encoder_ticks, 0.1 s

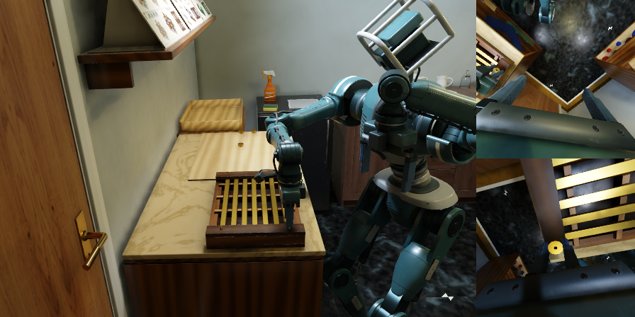R joints 81 4 -81 71 79 -95 -86, 500 35 83, 0 0 -100, -48 -88 0, 26. L joints 122 57 -94 102 -68 108 -132, 410 281 300, -1 0 -100, 0 100 0, 110. Torso joints 376. Base. Camera 1077 848 708, -42 -82 -39, -88 48 -4
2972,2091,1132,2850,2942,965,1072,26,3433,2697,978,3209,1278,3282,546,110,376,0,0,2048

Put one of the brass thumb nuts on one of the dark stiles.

2968,2091,1130,2850,2939,969,1072,0,3433,2697,978,3209,1278,3282,546,110,376,0,0,2048
